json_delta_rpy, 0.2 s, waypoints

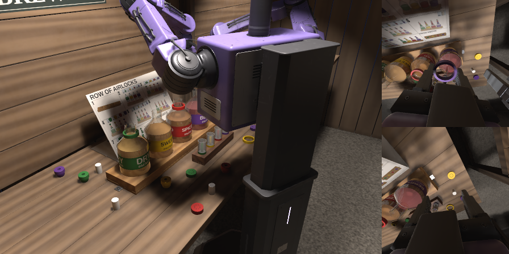R 492 -177 238, -2 -1 -100, 6 -100 0, 78. L 490 11 286, 1 0 -100, 7 -100 0, 54. Base. Camera -607 601 671, 77 -43 -46, -49 -87 -1

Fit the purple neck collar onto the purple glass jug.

{"right": {"position": {"x": -66.5, "y": -1.5, "z": -38.2}, "rotation": {"roll": 0.2, "pitch": 1.5, "yaw": 6.7}}, "left": {"position": {"x": -38.9, "y": -30.1, "z": -12.2}, "rotation": {"roll": 0.1, "pitch": 0.3, "yaw": 0.0}, "grip": 0.47}}
